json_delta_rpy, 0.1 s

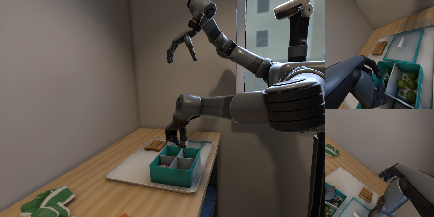R 504 51 477, 0 0 -100, 100 0 0, 96, tips 17 -13 122, 29 106 123, 6 107 125, -18 107 121. L 500 184 114, 0 0 -100, -75 66 0, 8, tips 17 -30 109, 25 -64 112, 6 -43 76, -13 -40 66. Base. Camera 271 928 427, 35 -92 -19, -94 -35 -6

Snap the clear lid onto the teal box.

{"left": {"grip": 0.58, "thumb": {"thumb_x": 0.9, "thumb_y": 13.8, "thumb_z": 1.5}, "index": {"index_x": 1.1, "index_y": -11.8, "index_z": 0.2}, "middle": {"middle_x": 0.0, "middle_y": -25.7, "middle_z": 19.5}}}
